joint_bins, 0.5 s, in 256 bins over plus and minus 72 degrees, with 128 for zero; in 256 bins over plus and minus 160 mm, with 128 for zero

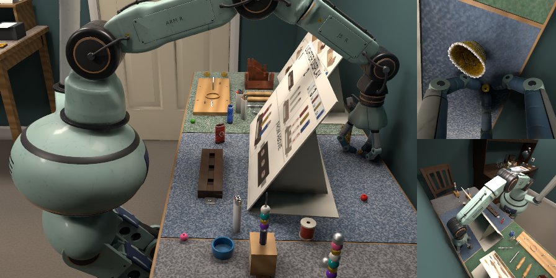R joints 19 57 58 4 56 17, 600 -211 -1, 1 0 -100, 80 -60 0, 22, tips 0 -19 132, 17 9 132, -17 9 132. Torso joints 248. Base. Camera -106 -951 548, 30 83 -47, 94 -34 0

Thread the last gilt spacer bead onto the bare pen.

128 128 128 128 128 128 10 128 133 128 124 125 128 132 126 128 128 128 128 128
